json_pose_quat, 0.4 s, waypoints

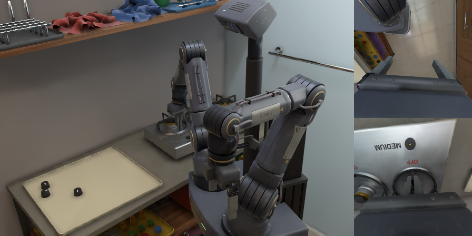R 53 -605 931, 4 -12 -99, 95 30 0, 6. L 217 306 1169, 0 0 -100, 0 100 0, 110. Base. Camera 531 1015 1781, -25 -86 -44, -95 30 -5
{"right": {"position": [0.053, -0.605, 0.931], "rotation": [0.049, 0.589, 0.806, -0.036], "gripper": 0.006}, "left": {"position": [0.217, 0.306, 1.169], "rotation": [0.000, 0.000, -1.000, 0.000], "gripper": 0.110}, "base": [0.000, 0.000, 0.000]}

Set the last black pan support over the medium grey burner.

{"right": {"position": [0.053, -0.605, 0.930], "gripper": 0.022}}
